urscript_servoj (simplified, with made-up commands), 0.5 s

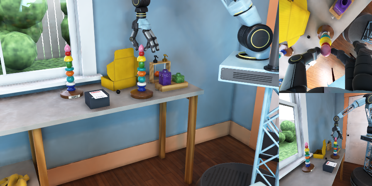R joints -29 31 -39 103 24 54 159, 702 1 316, 0 0 -100, -100 -1 0, 30, tips 0 -27 175, 30 94 177, 0 26 178, -30 95 176. Torso joints 566. Camera -100 1554 666, 44 -83 -35, -89 -46 -1
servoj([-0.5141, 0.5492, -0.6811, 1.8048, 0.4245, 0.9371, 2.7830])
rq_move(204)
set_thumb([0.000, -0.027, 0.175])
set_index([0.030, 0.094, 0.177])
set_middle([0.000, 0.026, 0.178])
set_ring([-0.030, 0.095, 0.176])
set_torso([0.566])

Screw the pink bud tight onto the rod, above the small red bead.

servoj([-0.5127, 0.5475, -0.6788, 1.8040, 0.4211, 0.9392, 2.7754])
rq_move(200)
set_thumb([0.000, -0.028, 0.175])
set_middle([0.000, 0.027, 0.178])
